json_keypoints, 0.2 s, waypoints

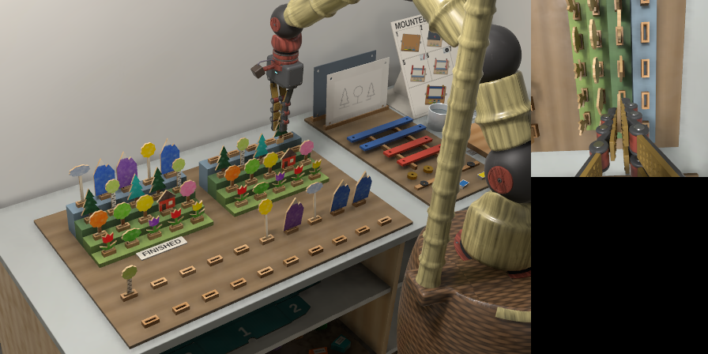R 651 274 164, -1 1 -100, 95 32 -1, 3. Base. Camera -1031 849 1155, 80 -26 -55, -28 -96 4
{"arm": {"points": [651.7, 273.2, 283.8, 639.8, 270.3, 163.9, 661.5, 277.7, 163.8]}, "base": [0.0, 0.0, 0.000]}

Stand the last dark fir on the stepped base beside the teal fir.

{"arm": {"points": [657.0, 273.3, 261.6, 647.6, 270.7, 141.6, 666.5, 277.2, 141.6]}, "base": [0.0, -0.1, 0.000]}
